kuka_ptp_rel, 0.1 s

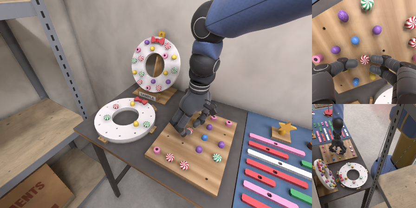R joints 99 23 -121 98 -62 4 18, 765 -86 839, 0 1 -100, -82 57 0, 28, tips 0 -26 158, 15 24 160, -15 25 160. Torso joints 729. Base. Camera 366 -137 1263, 70 34 -62, 43 -90 -1

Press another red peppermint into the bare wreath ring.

PTP_REL {A1 0.10, A2 -0.22, A3 -0.50, A4 -0.06, A5 0.49, A6 0.06, A7 0.13}
SET_torso({t1 -0.8})
